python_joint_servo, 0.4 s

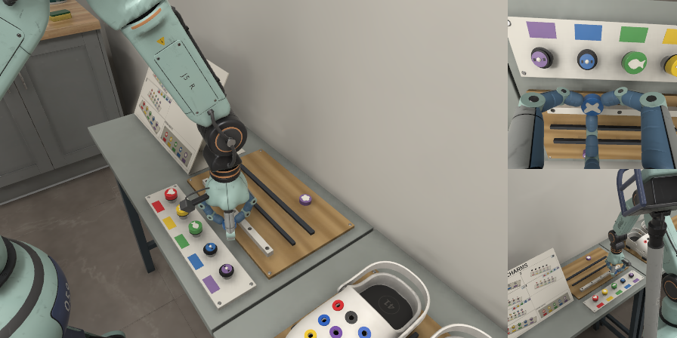R joints 1 31 117 1 25 -73, 420 -4 45, 0 1 -100, 33 95 1, 28, tips 0 -23 132, 20 11 132, -19 10 133. Torso joints 287. Base. Camera 240 -521 640, 33 71 -63, 90 -43 -2
arm.servo_j([0.014, 0.545, 2.041, 0.022, 0.428, -1.272])
arm.gripper.move(0.028)
arm.move_thumb(0.000, -0.023, 0.132)
arm.move_index(0.020, 0.011, 0.132)
arm.move_middle(-0.019, 0.010, 0.133)
torso.move(0.287)
base.move(0.000, 0.000, 0.000)

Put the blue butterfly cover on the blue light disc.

arm.servo_j([0.046, 0.502, 2.155, 0.017, 0.367, -1.307])
arm.gripper.move(0.025)
arm.move_thumb(0.000, -0.022, 0.131)
arm.move_index(0.018, 0.010, 0.132)
arm.move_middle(-0.017, 0.009, 0.132)
